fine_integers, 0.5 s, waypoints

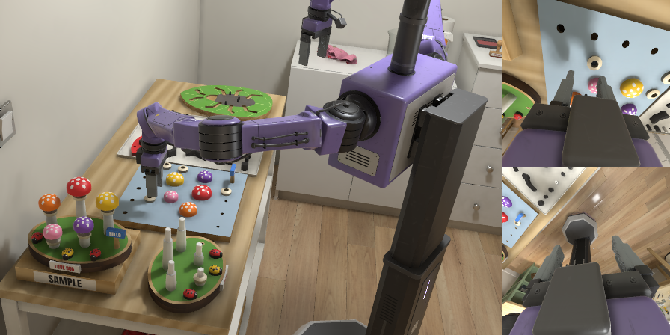R 397 -150 358, 0 0 -100, 0 -100 0, 94. L 521 401 76, -1 0 -100, 51 -86 0, 45. Camera -463 1342 983, 49 -70 -52, -79 -61 8
39713,-15016,35790,31412,-7,8,9400,52058,40133,7619,-30247,-8380,127,4468

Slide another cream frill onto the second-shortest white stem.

39677,-14943,35846,31415,30,-1,9400,54502,39914,7065,-30347,-8077,-85,4467
